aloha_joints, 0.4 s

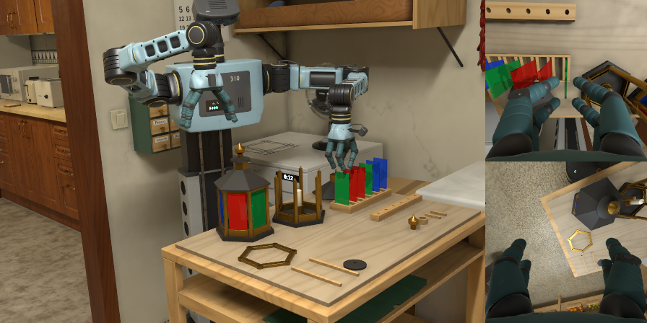R joints 117 39 -97 78 -72 104 130, 524 -219 374, 0 0 -100, 0 100 0, 112, tips 19 -66 131, 19 66 131, -19 66 131, -19 -66 131. L joints 85 59 -89 108 -93 87 -21, 460 241 166, 1 -2 -100, 34 -94 2, 19, tips 19 17 131, 19 -17 131, -19 -17 131, -19 17 131. Torso joints 757. Base. Camera 1913 -742 616, -89 39 -24, 42 91 -6
[1.482, 1.030, -1.551, 1.886, -1.628, 1.511, -0.366, 0.17, 0.019, 0.017, 0.131, 0.019, -0.017, 0.131, -0.019, -0.017, 0.131, -0.019, 0.017, 0.131, 2.035, 0.679, -1.698, 1.359, -1.251, 1.807, 2.266, 1.00, 0.019, -0.066, 0.131, 0.019, 0.066, 0.131, -0.019, 0.066, 0.131, -0.019, -0.066, 0.131, 0.757, 0.000, 0.000, 0.000]

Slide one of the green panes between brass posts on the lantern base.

[1.441, 1.032, -1.569, 1.879, -1.660, 1.456, -0.382, 0.07, 0.019, 0.012, 0.131, 0.019, -0.012, 0.131, -0.019, -0.012, 0.131, -0.019, 0.013, 0.131, 2.035, 0.678, -1.698, 1.358, -1.251, 1.807, 2.266, 1.00, 0.019, -0.066, 0.131, 0.019, 0.066, 0.131, -0.019, 0.066, 0.131, -0.019, -0.066, 0.131, 0.757, 0.000, 0.000, 0.000]
